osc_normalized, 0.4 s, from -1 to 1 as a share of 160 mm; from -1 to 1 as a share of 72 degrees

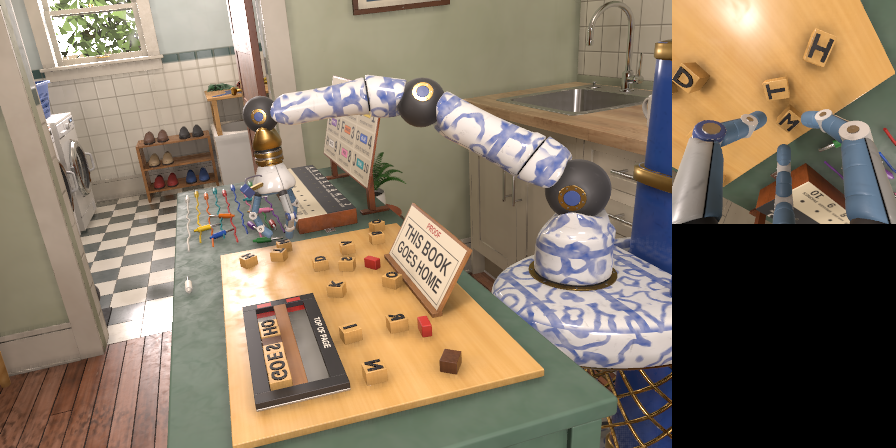R 572 -261 65, -3 4 -100, 32 -95 -5, 46, tips 0 -31 146, 27 15 146, -27 15 147. Base. Camera 645 862 480, -16 -92 -35, -97 21 -11

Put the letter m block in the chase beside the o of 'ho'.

[-0.015, 0.061, -0.133, 0.008, -0.009, -0.014, 0.40, 0.000, 0.013, 0.000, -0.013, -0.007, 0.000, 0.019, -0.012, 0.000, 0.000, 0.000, 0.000]
